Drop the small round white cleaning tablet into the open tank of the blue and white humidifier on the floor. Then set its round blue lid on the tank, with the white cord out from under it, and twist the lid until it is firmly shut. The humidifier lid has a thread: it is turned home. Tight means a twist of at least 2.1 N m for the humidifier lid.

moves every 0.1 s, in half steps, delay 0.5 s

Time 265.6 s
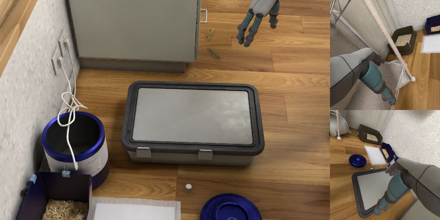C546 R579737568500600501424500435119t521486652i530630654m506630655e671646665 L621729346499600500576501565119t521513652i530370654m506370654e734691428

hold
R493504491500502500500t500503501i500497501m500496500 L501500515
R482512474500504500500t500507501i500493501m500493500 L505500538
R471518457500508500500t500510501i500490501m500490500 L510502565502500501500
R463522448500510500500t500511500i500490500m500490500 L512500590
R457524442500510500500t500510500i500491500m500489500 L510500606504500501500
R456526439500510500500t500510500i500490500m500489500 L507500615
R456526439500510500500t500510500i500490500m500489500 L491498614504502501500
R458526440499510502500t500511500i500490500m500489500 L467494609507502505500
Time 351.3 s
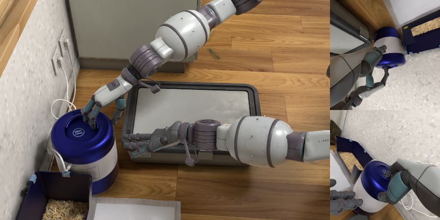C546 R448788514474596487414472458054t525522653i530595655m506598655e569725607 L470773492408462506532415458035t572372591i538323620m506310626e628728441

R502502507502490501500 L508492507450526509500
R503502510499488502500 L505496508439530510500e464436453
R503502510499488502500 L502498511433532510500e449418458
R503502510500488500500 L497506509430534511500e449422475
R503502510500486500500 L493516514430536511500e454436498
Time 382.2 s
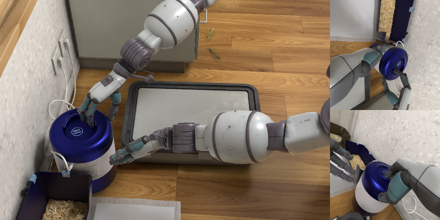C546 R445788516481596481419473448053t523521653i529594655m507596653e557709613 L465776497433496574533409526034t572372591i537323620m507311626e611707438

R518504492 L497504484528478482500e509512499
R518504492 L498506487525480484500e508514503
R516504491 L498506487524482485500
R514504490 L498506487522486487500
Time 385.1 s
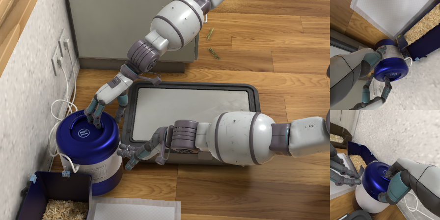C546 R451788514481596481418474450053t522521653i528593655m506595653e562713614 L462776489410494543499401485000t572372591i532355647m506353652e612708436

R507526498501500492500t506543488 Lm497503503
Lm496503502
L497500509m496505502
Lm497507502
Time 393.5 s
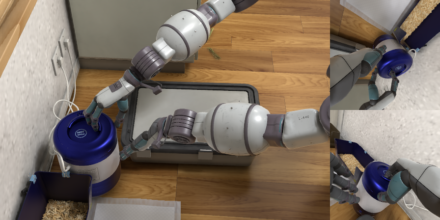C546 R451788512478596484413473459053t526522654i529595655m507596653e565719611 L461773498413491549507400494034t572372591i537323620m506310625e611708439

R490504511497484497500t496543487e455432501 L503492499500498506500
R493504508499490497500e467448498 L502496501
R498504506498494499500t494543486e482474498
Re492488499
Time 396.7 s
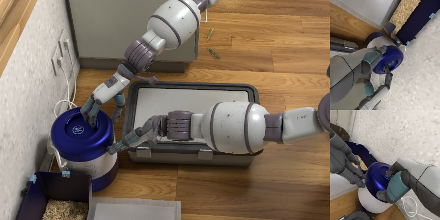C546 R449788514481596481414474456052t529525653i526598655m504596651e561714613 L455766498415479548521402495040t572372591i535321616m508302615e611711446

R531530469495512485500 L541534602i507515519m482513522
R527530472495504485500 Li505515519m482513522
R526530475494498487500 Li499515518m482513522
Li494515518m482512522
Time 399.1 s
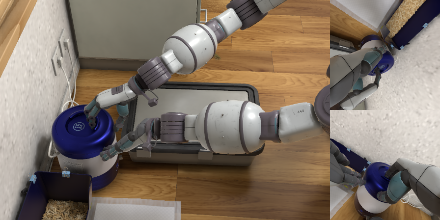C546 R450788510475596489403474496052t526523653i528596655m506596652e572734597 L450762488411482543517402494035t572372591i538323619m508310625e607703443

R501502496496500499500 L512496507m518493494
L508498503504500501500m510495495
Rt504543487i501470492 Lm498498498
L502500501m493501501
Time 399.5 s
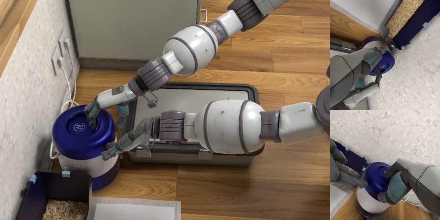C546 R450788509475596490403474498053t524522653i528594655m506595652e573735596 L452761489413485546515401495032t572372591i538323619m496315630e607700437

Lm493500501
hold
L503502499
R501504496496496499500 L510504495504500501500
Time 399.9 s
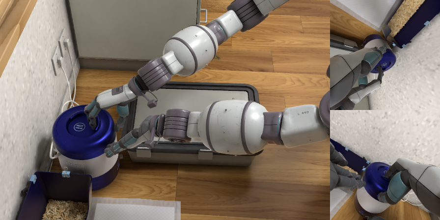C546 R450788509475596490403474499053t523522653i528594655m506595652e573735595 L454760489413482545516402492035t572372591i538323619m514310625e607700435

R502504494496492499500t505544487 L519504490508498503500
R502504494498486499500 L528508489511496506500
R504504495498482499500 L534508493512496507500
R503504497498476499500 L539514499514496507500
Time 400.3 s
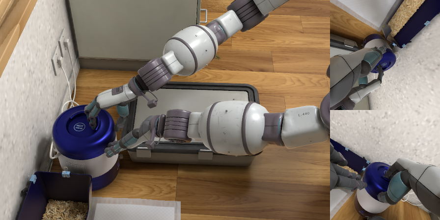C546 R450788509475596490403474499053t524522653i529594655m506595652e573735595 L454760490413482545516402492035t572372591i538323619m507310625e608700435

R502504501498470499500 L538516505516496508500
R503506503496466499500 L539518516518496509500
R504506506496464499500 L536518519518496509500
R505506508496464499500 L530518524518496509500e564596559
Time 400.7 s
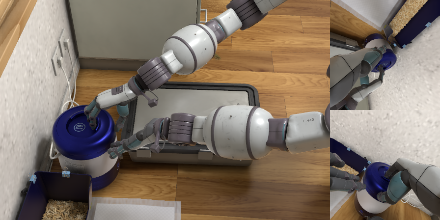C546 R450788509475596489404474492052t527521653i529594655m506594652e571733598 L458761488412477543519403487035t572372591i538323619m506310626e613705430

R504506512496464499500 L525520524517494511500e558588574
R501506515496466499500 L519518528517494511500e548574584
R498508516496468499500 L516518527516496508500e540560589
R496508518496470499500t497544486m500490499 L510516521514496507500e529546585
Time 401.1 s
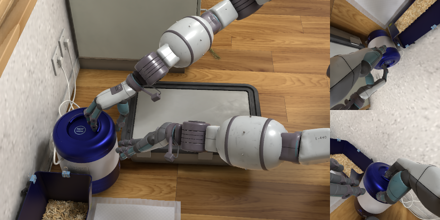C546 R451788509477596486406474476052t529521653i528594655m506593652e568727604 L465763488412469537523405477035t572372591i538323619m506310626e621716430

R494508517496472499500 L504516518514496507500e519532577
R495508515497478497500 L500512517511496504500e506518560
R495508515499484497500t495543487i501469492e454424498 L496508516508496503500e498506540
R496508511498488499500e467444497 L494502511
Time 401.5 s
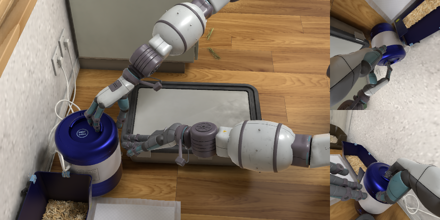C546 R451788511481596481415474454052t530521653i528594655m506592652e561713613 L470765493414460530530411467035t572372591i538323619m506310626e632733443

Re480466497 L495504507
R504508501t495542488 L497504503
hold
hold
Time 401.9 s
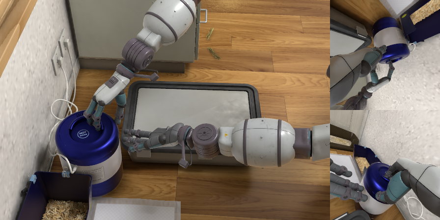C546 R450788513485596477424474440051t531521653i528594655m506592651e551698616 L471768496415453524535416459035t572372591i538323619m506310626e637740458

Rt496543487
hold
hold
hold
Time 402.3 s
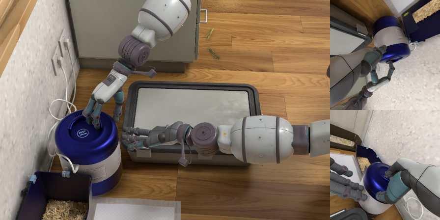C546 R449788515486596476427474437052t529521653i528594655m506593652e546690616 L471768498415452522536416458035t572372591i538323619m506310626e636740461

hold
Rt495543487i501470492
L499504497
hold
L500502500
hold
L499502502
Rt494543487 L497502503499502497500
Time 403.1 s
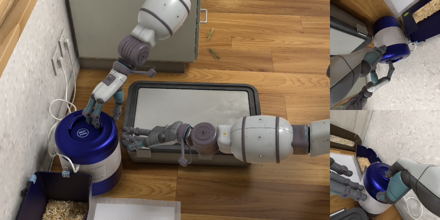C546 R449788515486596476427474437052t529521653i528594655m506593652e546690616 L471768498415452523536416458035t572372591i538323619m506310626e636740461

L494502506498502495500
L492504505496500492500
L493504508495500492500e485484477
L492504505495500492500e484482475
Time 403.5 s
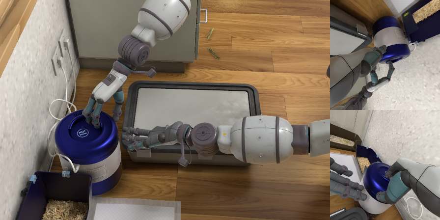C546 R449788515486596476427474437052t529521653i528594655m506593652e546690616 L471768498415452522536416458035t572372591i538323619m506310626e636740461

Rt493542487 L492502504495498492500e481480470
L491504501494496494500
L492502497493496495500
L495502496493496495500
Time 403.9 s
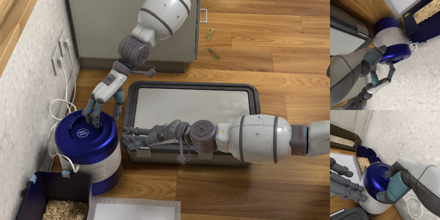C546 R449788515486596476427474437052t529521653i528594655m506593652e546690616 L469769499413457524532414460035t572372591i538323619m506310626e633737457

L498502489
L501502485496498501500e483470460
L504502489497498501500e481468459
L504494484498498506500e475458451
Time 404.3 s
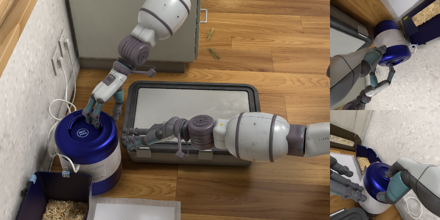C546 R449788516486596476427474437052t528521653i528594655m506593652e546690616 L468769500411462524529411465035t572372591i538323619m506310626e630733451

L506498483501500504500e482462457
L510502484501504504500e486468463
L512502485501504503500e489470466
L511502487501506503500e489472471
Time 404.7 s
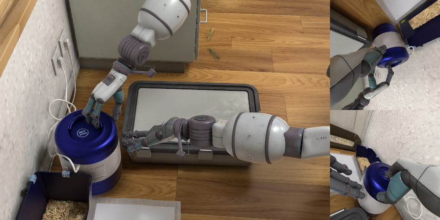C546 R449788516486596476427474437052t528521653i528594655m506593652e546690616 L468770498410463523529410468035t572372591i538323619m506310626e627729445

L509502488503506503500e489476477
L509504488e492480480
L507504492502504501500e495486483
L506502496e498490489
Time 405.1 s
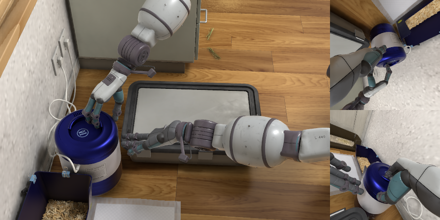C546 R449788516486596476427474437052t527521653i528594655m506593652e546690616 L470769495412460524532411468035t572372591i538323619m506310626e622719434

Le498496495
Rt493542487m501489499
hold
hold
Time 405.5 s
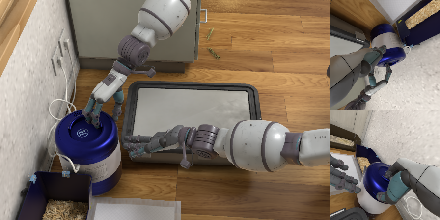C546 R449788516486596476427474437052t527521653i528594655m506593652e546690616 L472769492413458526532412465035t572372591i538323619m506310626e620715430

R509508493497500497500 L492502504
R512508491497506497500 L486502508e491498518
R514510492498510495500 L480502508e487498525
R512512496498512493500t495544486 L478504501500500500500e485494524
R510514495498510493500 L479502499e484492522
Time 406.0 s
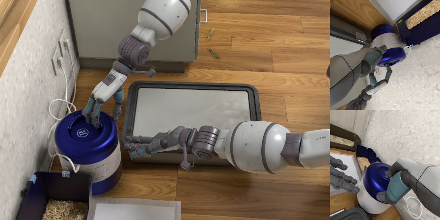C546 R449788516486596476427474437052t527521653i528594655m506593652e547690616 L473769492413458526532412465035t572372591i538323619m506310626e620715429

R510516497500506494500t500544487m500486499 L483502500e487494519
R512518496 L485500501502500501500e491500518
R515520495 L487496506503500503500
R518522492t503543487 L491496507504498506500
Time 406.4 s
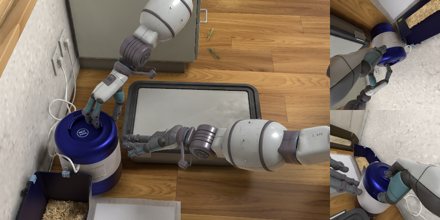C546 R449788515486596477422475442053t523521653i528594655m506595652e550696616 L470769493413458527532412465035t572372591i538323619m506310626e617714434

R521522489499498491500 L490494509507498509500i500502502m500498496
R524524487t506542488i501468491m500484499 L490494511509498512500i499503504m500495492e498510533
R524524485 L489492513508498514500i498505505e498516540
Li497508509m500501500e496514539
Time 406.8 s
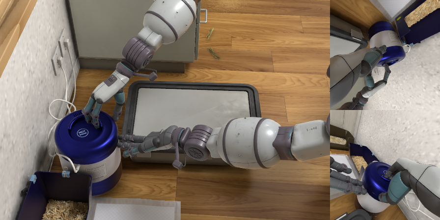C546 R449788515485596478419475447053t520522653i529594655m506596652e552699616 L466769494414457527533412464035t572372591i538322619m506310626e616713437

R524524485 Li495511511m500505506
Li494513513m500505507
R524524487 Li493512513
Li492509511m500502504
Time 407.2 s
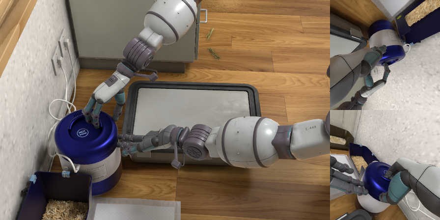C546 R450788515485596478419475447053t518522653i527594655m505597652e553700616 L466769494414457526533413464038t572372591i539320616m506307621e616714438

R524524485 L491490514511498517500i491507509m500503505
R526526480497502490500 L488490515513496517500i491508509m501504505
R530526477498508489500 L487490519514496520500m502505505
R533528474498512489500 L488488521i492503502m503502501
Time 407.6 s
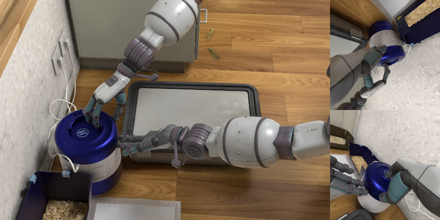C546 R450788515484596478419475447053t519522653i527594655m505597652e553701617 L466769494413458526532412465035t572372591i539323618m506309624e617715438

R534530472498514489500 L485486522517498523500i493498497m504501500e486512561
R534530470498512489500 L485488522i492496494m504503502e488514568
R532530471498508489500 L487494525518496521500i491500499m504507507e485512569
R531530473498504489500 L487500525517496519500i489504504m502513515e482508568
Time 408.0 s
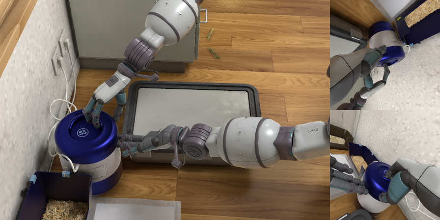C546 R450788515484596478418475449053t518522653i527594655m504597652e554702616 L466769493413458526532412465035t572372591i537323620m505310626e617716438

R530530475498502489500 Li487510511m500511514
Li484514516m498509513
Li482513514m496510513
R527530478 Lm496515517
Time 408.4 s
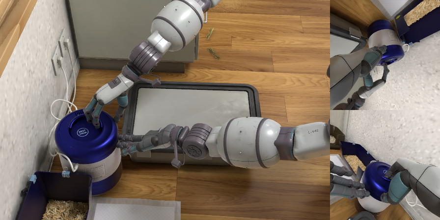C546 R451788513482596480412475460053t514523652i527594655m504599652e559710615 L466768494414456526534413465040t572372591i540318613m508305619e618717438

Li483513513m496515517
Lm498515516
R527530478498500489500 L480500514i504509511m497513514
R530532475498504489500 Li516505507m498510510
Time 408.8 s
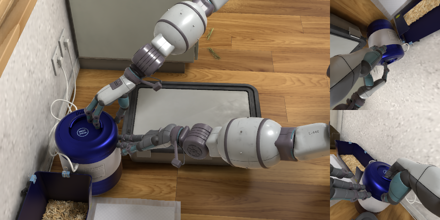C546 R452788513481596482410475464053t513524652i527595655m504600652e561714614 L466768494414456526534413465039t572372591i540318613m508305620e618718438

R533532474498504489500 L478494513i516499501m498508508
R532532476498504489500t512539489m501480498 L475498510514492520500i517497497
R530532477498504489500 Li517499496m503504503
R531532479498504489500 L478508509i517496492m506501500
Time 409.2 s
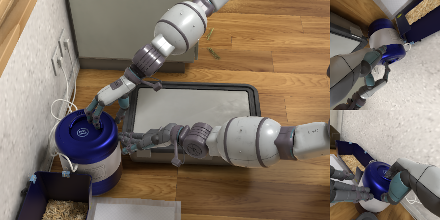C546 R452788512481596482410475465053t513524652i527595655m505599652e562715613 L466768495414457526533413464033t572372591i523327623m506309624e618717439

R530532481498502489500 L478508513507492522500i517496492m509498498
Li517496492m510496497
L482510521i518496492m512499500
Li518496492m512499499
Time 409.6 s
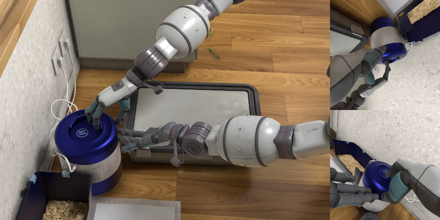C546 R452788511479596483408475469053t513526652i527598655m505602653e564718611 L466767495414456525532414461034t572372591i532322619m503313629e617716439

L482512521m509501500
Li503496492m502498496
Li491499499m495493490
Li483504506m490493490
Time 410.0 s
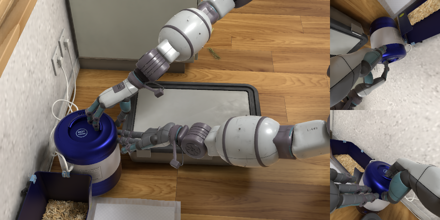C546 R453788510478596484407475473053t514528652i527600655m505603653e565720609 L465767494413457523531415458036t572372591i537321618m506310626e617715438

R521530489498498489500 L489502507499494521500i482513518m490494490
R517528489497498490500 L497500514500496517500i482514517m493495491
R512526491498496493500 L501494520502498513500i484515517m501501501
R506522494500496494500 L503488522501500509500i489515516m506504506
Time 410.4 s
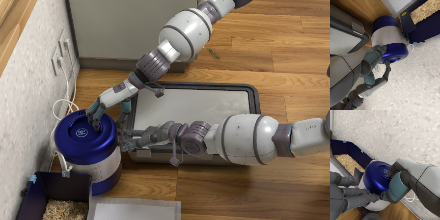C546 R453788510478596484407475473053t516528652i527600655m505603652e565720610 L465768496413457523531415458040t572372591i548315607m511308623e616715441

R502516494499498496500 L505490517500500506500i502512514m506505507
R501512496 L507494511499500504500i515510513
R501510498 L512500502
R500508500499500497500 L516504491i516503503m501497496
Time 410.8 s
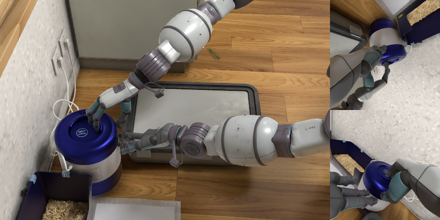C546 R453788510478596484407475474053t516527653i527599655m505602652e565721609 L465769496413457525533413463042t572372591i531318612m499302614e617717441

R502508501 L514506486i517498496
L510506491i515493490
L506506496499500502500i500492491
Li491496496
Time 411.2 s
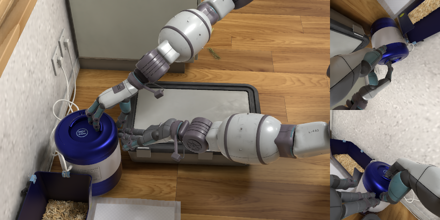C546 R452788510478596485407475473053t519524653i528596655m506598653e564720609 L467767499413459527531412465033t572372591i531327624m505310626e620720439

Rt505541487i501468491 Li489499500m500498497
Li493501501
hold
R502508501496496499500 L503502499m500497496
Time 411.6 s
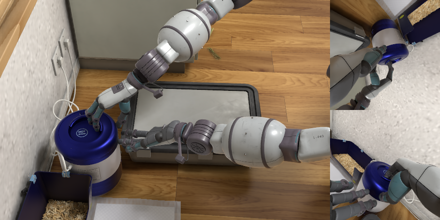C546 R452788510478597485407475473053t519523653i528595655m506597653e564720609 L469768497414457526533412464034t572372591i551324620m506309625e623722437

R502506501496494499500 L506502496
R501506503496488499500 L507504492
R501506504496482501500e482464521 L506504489
R499506508496476501500t502542486m500485498 L504504489
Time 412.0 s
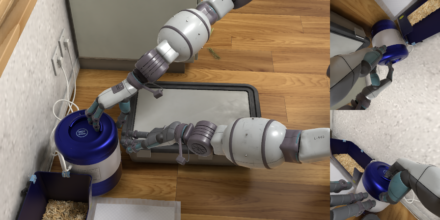C546 R452788510478597486407475473053t519523653i528595655m506597653e564720609 L469768497414457526533412465035t572372591i539322619m506310626e623722437

R495506513496472501500 L502504488
R494506517496470501500t498541487m501487499 L500506489
R492506516496470501500 L497504490499500497500
R495506513496474499500 L495502492
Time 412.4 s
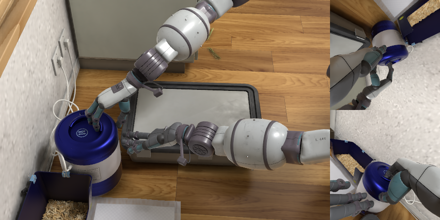C546 R452788510479596484409475467053t522522653i528595655m506596653e562716611 L470769496414457526533412465035t572372591i538323619m506309625e624722436

R493506512496478499500t497542487 L494502494
R496506511498484499500
R497506509498488499500 L496502499
hold
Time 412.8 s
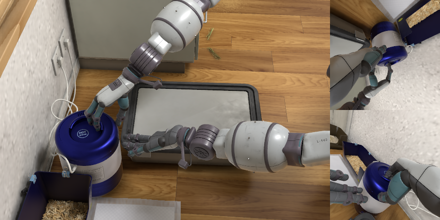C546 R451788512481596480415474453052t524522653i528595655m506595652e557707615 L471770494414457526533412465035t572372591i538323619m506309625e624721435

R502506501t496542488
hold
L500502500
Rt497543487
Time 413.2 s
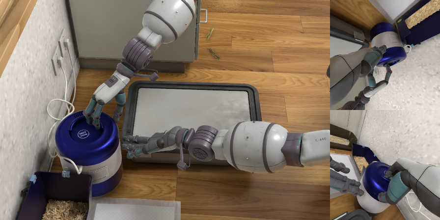C546 R450788515484596478423474442053t522522653i528594655m506595653e549693616 L470770493413458527532412465035t572372591i538323619m506309625e622720435

hold
Le495496496
Le489486494
Le486480493
Rt496543487 Le482476491
L498500499e480472491
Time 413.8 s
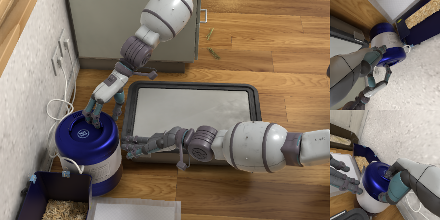C546 R449788515485596478424474441053t521521653i528594655m506595653e548693616 L470770492413458527532412465035t572372591i538323619m506309625e622720435

Le483476494
hold
Rt495542487i501470492 L499502502500500500500
hold
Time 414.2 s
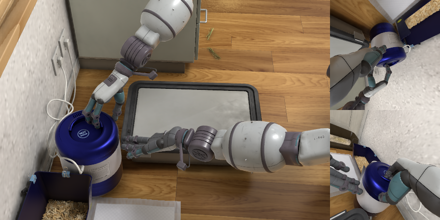C546 R449788515485596478424474441053t521521653i528594655m506595653e548693616 L470770492413458527532412465035t572372591i538323619m506309625e620716433

L500500500
hold
hold
R508508496496502499500 L498502499
